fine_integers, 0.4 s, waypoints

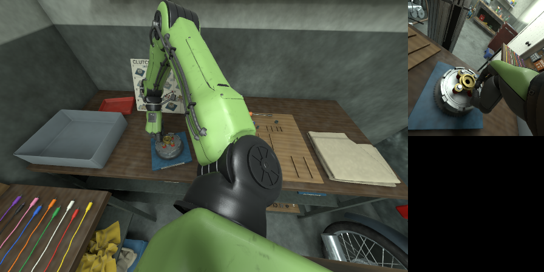R 424 -345 93, 0 0 -100, -36 93 0, 0, tips 18 35 106, 19 55 108, 7 44 66, -10 40 58. Base. Head -66 52. Camera 81 -68 611, 25 -56 -79, -91 -41 0
42420,-34543,9290,5697,-30868,68,0,1808,3505,10619,1941,5549,10834,674,4398,6596,-982,4040,5820,0,0,0,-11526,9089

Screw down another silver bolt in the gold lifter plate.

42486,-34679,9275,1394,-31446,273,0,1868,4109,10318,2022,4848,10431,674,4501,6276,-981,4115,5690,-4,2,0,-11523,9089
